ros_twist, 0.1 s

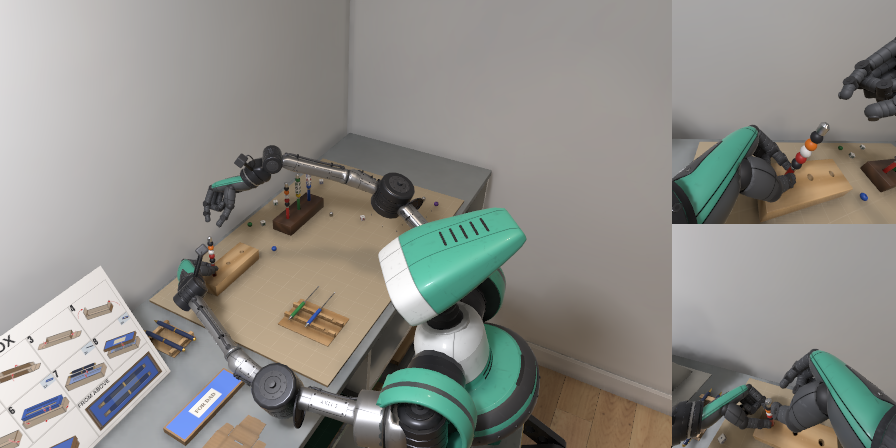R 744 -138 213, 10 58 -81, 98 -17 0, 11, tips 15 28 124, 15 66 125, 6 43 74, -10 40 66, -22 39 59. L 752 -101 76, -15 -84 -52, -98 18 0, 0, tips 16 -36 125, 17 -55 126, 7 -45 62, -10 -43 56, -22 -41 51. Base. Camera 10 905 1092, 29 -76 -58, -93 -36 1

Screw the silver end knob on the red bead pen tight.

right_twist: {linear: {x: 0.010, y: 0.063, z: -0.078}, angular: {x: 0.00, y: 0.00, z: 0.00}}
right_gripper: {position: 0.011}
right_thumb: {thumb_x: 0.000, thumb_y: 0.000, thumb_z: 0.000}
right_index: {index_x: 0.000, index_y: 0.000, index_z: 0.000}
right_middle: {middle_x: 0.000, middle_y: 0.000, middle_z: 0.000}
right_ring: {ring_x: 0.000, ring_y: 0.000, ring_z: 0.000}
right_little: {little_x: 0.000, little_y: 0.000, little_z: 0.000}
left_twist: {linear: {x: 0.000, y: 0.000, z: 0.000}, angular: {x: 0.00, y: 0.00, z: 0.00}}
left_gripper: {position: 0.000}
left_thumb: {thumb_x: 0.000, thumb_y: 0.000, thumb_z: 0.000}
left_index: {index_x: 0.000, index_y: 0.000, index_z: 0.000}
left_middle: {middle_x: 0.000, middle_y: 0.000, middle_z: 0.000}
left_ring: {ring_x: 0.000, ring_y: 0.000, ring_z: 0.000}
left_little: {little_x: 0.000, little_y: 0.000, little_z: 0.000}
cmd_vel: {linear: {x: 0.000, y: 0.000}, angular: {z: 0.00}}
